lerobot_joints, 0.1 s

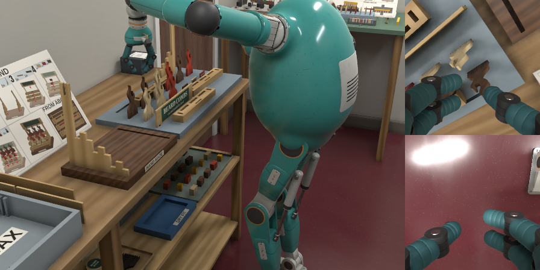R joints -3 60 -73 91 7 -32 -15, 12 -390 490, 0 -2 -100, 0 100 -2, 21, tips 0 -20 146, 12 18 146, -12 18 146. L joints 103 112 -89 112 -69 82 81, 359 443 1077, 12 -10 -99, 49 87 -2, 21, tips 0 19 146, 12 -18 147, -12 -19 147. Torso joints 485. Base. Camera -686 1664 1586, 49 -76 -43, -84 -54 -1
{"right_j1.pos": -3.1, "right_j2.pos": 59.7, "right_j3.pos": -73.5, "right_j4.pos": 90.8, "right_j5.pos": 6.7, "right_j6.pos": -31.5, "right_j7.pos": -14.9, "right_grip.pos": 17, "right_thumb_x.pos": 0.0, "right_thumb_y.pos": -19.6, "right_thumb_z.pos": 145.7, "right_index_x.pos": 11.5, "right_index_y.pos": 18.4, "right_index_z.pos": 146.5, "right_middle_x.pos": -11.5, "right_middle_y.pos": 18.4, "right_middle_z.pos": 146.5, "left_j1.pos": 103.2, "left_j2.pos": 111.9, "left_j3.pos": -89.2, "left_j4.pos": 112.0, "left_j5.pos": -69.1, "left_j6.pos": 82.0, "left_j7.pos": 81.1, "left_grip.pos": 16, "left_thumb_x.pos": 0.0, "left_thumb_y.pos": 19.3, "left_thumb_z.pos": 145.5, "left_index_x.pos": 11.5, "left_index_y.pos": -18.1, "left_index_z.pos": 146.8, "left_middle_x.pos": -11.5, "left_middle_y.pos": -18.6, "left_middle_z.pos": 146.8, "t1.pos": 484.6, "forward.pos": 0.0, "left.pos": 0.0, "turn_left.pos": 0.0}

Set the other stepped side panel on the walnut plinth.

{"right_j1.pos": -3.1, "right_j2.pos": 59.4, "right_j3.pos": -74.0, "right_j4.pos": 90.1, "right_j5.pos": 7.2, "right_j6.pos": -31.3, "right_j7.pos": -15.2, "right_grip.pos": 17, "right_thumb_x.pos": 0.0, "right_thumb_y.pos": -19.6, "right_thumb_z.pos": 145.7, "right_index_x.pos": 11.5, "right_index_y.pos": 18.3, "right_index_z.pos": 146.4, "right_middle_x.pos": -11.5, "right_middle_y.pos": 18.3, "right_middle_z.pos": 146.4, "left_j1.pos": 110.5, "left_j2.pos": 105.3, "left_j3.pos": -96.9, "left_j4.pos": 114.8, "left_j5.pos": -69.4, "left_j6.pos": 79.3, "left_j7.pos": 84.3, "left_grip.pos": 17, "left_thumb_x.pos": 0.0, "left_thumb_y.pos": 19.4, "left_thumb_z.pos": 145.5, "left_index_x.pos": 11.5, "left_index_y.pos": -19.1, "left_index_z.pos": 146.7, "left_middle_x.pos": -11.5, "left_middle_y.pos": -19.0, "left_middle_z.pos": 146.7, "t1.pos": 487.3, "forward.pos": 0.0, "left.pos": -0.1, "turn_left.pos": 0.0}
